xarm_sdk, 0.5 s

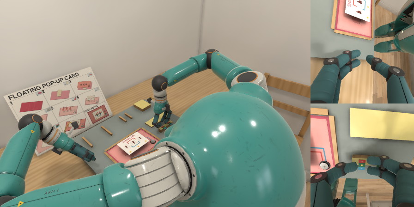R 376 -150 892, -1 -4 -100, 13 -99 4, 17, tips 0 -18 130, 12 17 131, -12 16 131. L 398 229 948, -36 -51 -78, -91 0 42, 11, tips 0 17 146, 12 -12 147, -12 -11 147. Base. Camera -159 411 1528, 60 -58 -55, -71 -70 -3
right.set_servo_cartesian([375.7, -150.1, 891.7, 177.8, 0.7, 7.2])
right.set_gripper_position(114)
right.move_thumb(0.0, -17.6, 129.5)
right.move_index(11.5, 16.6, 130.5)
right.move_middle(-11.5, 16.3, 130.7)
left.set_servo_cartesian([397.9, 229.3, 948.0, 151.9, -27.5, -76.1])
left.set_gripper_position(74)
left.move_thumb(0.0, 16.7, 145.9)
left.move_index(11.5, -11.6, 147.0)
left.move_middle(-11.5, -11.0, 146.8)
base.move(0.0, 0.0, 0.0)

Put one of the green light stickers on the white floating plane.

right.set_servo_cartesian([375.5, -150.2, 891.6, 177.8, 0.7, 7.2])
right.move_thumb(0.0, -17.5, 129.5)
right.move_index(11.5, 16.3, 131.0)
right.move_middle(-11.5, 16.3, 131.1)
left.set_servo_cartesian([398.3, 228.9, 947.8, 152.1, -27.2, -76.1])
left.set_gripper_position(6)
left.move_thumb(0.0, 13.4, 145.2)
left.move_index(11.5, -10.4, 146.3)
left.move_middle(-11.5, -10.2, 146.1)
base.move(-0.3, 0.0, 0.0)
